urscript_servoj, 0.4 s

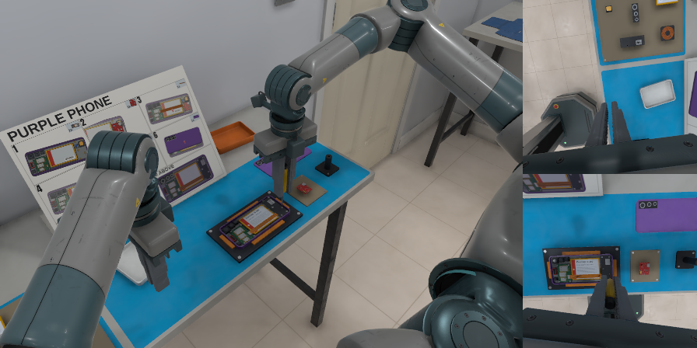R joints 110 11 -99 104 -73 81 -79, 512 40 930, 1 -1 -100, -20 -98 1, 14. L joints 104 69 -83 119 -76 104 -38, 476 391 975, 0 0 -100, 100 0 0, 9. Torso joints 583. Base. Camera 83 537 1545, 53 -53 -66, -70 -71 0
servoj([1.9155, 0.1998, -1.7361, 1.8170, -1.2727, 1.4096, -1.3774]) # right
rq_move(227) # right
servoj([1.8072, 1.1986, -1.4537, 2.0777, -1.3280, 1.8204, -0.6591]) # left
rq_move(237) # left
set_torso([0.583])
set_base([0.000, 0.000, 0.0000])

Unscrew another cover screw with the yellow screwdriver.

servoj([1.8347, 0.2085, -1.6561, 1.8120, -1.3267, 1.4849, -2.3395]) # right
rq_move(255) # right
servoj([1.8066, 1.1985, -1.4542, 2.0765, -1.3286, 1.8202, -0.6604]) # left
rq_move(236) # left
